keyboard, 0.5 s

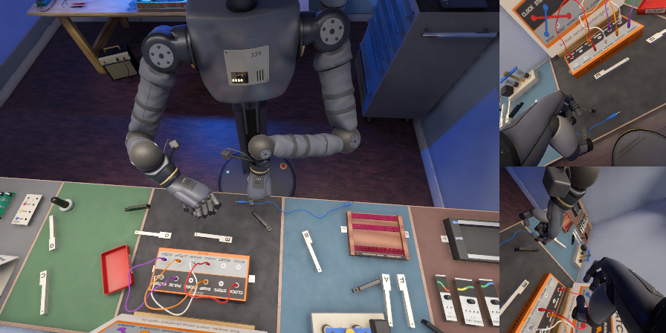R -173 662 200, 0 88 -48, 98 -9 -16, 15, tips 17 26 106, 17 68 108, 6 44 74, -10 40 66, -22 39 60. L -37 812 326, -6 96 26, 6 -26 96, 11, tips 18 -28 106, 17 -66 108, 7 -44 74, -10 -40 66, -22 -39 60. Base. Camera 944, -5 88 46, 100 6 0

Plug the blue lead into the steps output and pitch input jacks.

R> x1 L> a25 f46 w12 k12 q15 j2 x1
